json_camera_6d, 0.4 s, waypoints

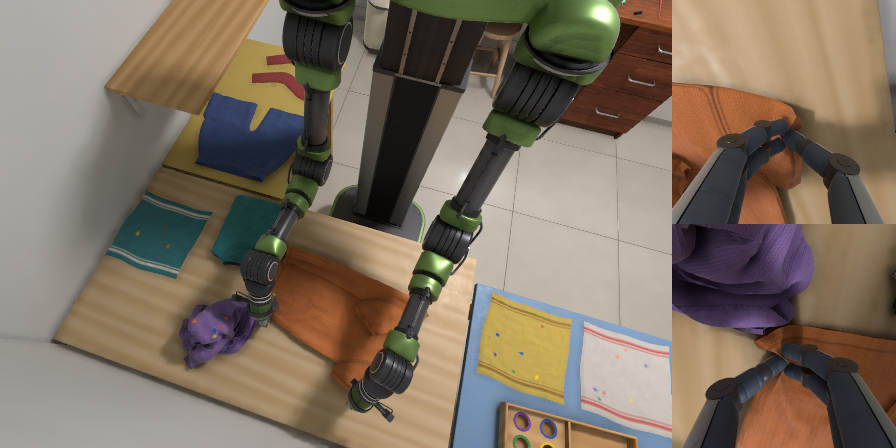R -202 264 1032, -1 41 91, 12 -91 41, 0, tips 0 -6 143, 12 6 144, -12 6 144. L 67 459 935, -1 41 91, -72 63 -29, 0, tips 0 8 145, 12 -4 147, -12 -4 147. Base. Camera 1081, 1 -40 -91
{"right": {"position": [-0.202, 0.264, 1.032], "rotation": [-0.993, -0.115, 0.036, 0.120, -0.905, 0.408], "gripper": 0.000, "thumb": [0.000, -0.006, 0.143], "index": [0.012, 0.006, 0.144], "middle": [-0.012, 0.006, 0.144]}, "left": {"position": [0.067, 0.459, 0.935], "rotation": [0.695, 0.660, -0.283, -0.718, 0.631, -0.293], "gripper": 0.000, "thumb": [0.000, 0.008, 0.145], "index": [0.012, -0.004, 0.147], "middle": [-0.012, -0.004, 0.147]}, "base": [0.000, 0.000, 0.000]}

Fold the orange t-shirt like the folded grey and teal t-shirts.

{"right": {"position": [-0.200, 0.259, 1.029], "rotation": [-0.995, -0.102, 0.017, 0.100, -0.894, 0.437], "gripper": 0.000, "thumb": [0.000, 0.009, 0.135], "index": [0.012, -0.005, 0.139], "middle": [-0.012, -0.005, 0.139]}, "left": {"position": [0.074, 0.435, 0.924], "rotation": [0.696, 0.657, -0.291, -0.718, 0.617, -0.322], "gripper": 0.000, "thumb": [0.000, -0.014, 0.133], "index": [0.012, 0.014, 0.138], "middle": [-0.012, 0.013, 0.138]}, "base": [0.000, 0.000, 0.000]}
